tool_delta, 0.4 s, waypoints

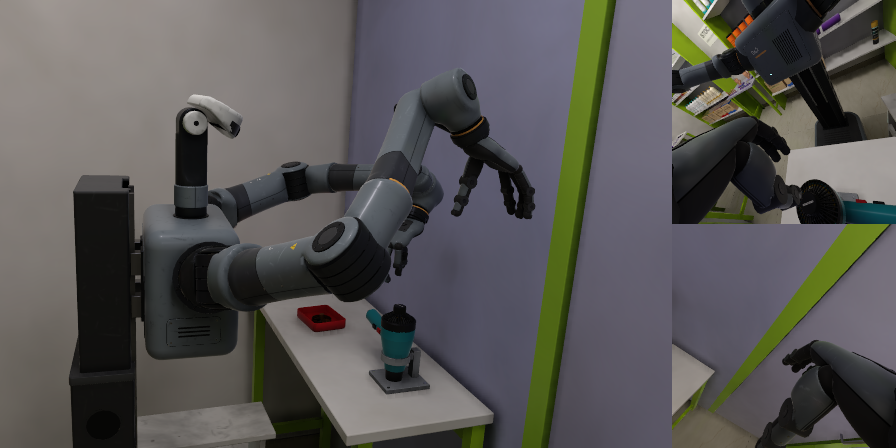R 280 193 1052, 0 100 0, 95 0 31, 96, tips 17 -13 122, 29 106 123, 6 107 125, -18 107 121. L 159 426 1398, 1 100 0, 63 -1 77, 45, tips 17 -16 123, 26 -77 125, 6 -77 125, -13 -40 67. Base. Camera 717, 1 22 98, 100 -6 0

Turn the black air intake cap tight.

R500500500t500500500 L530454486500500500501t500500500i500500500m500500500r500500500 B500500500
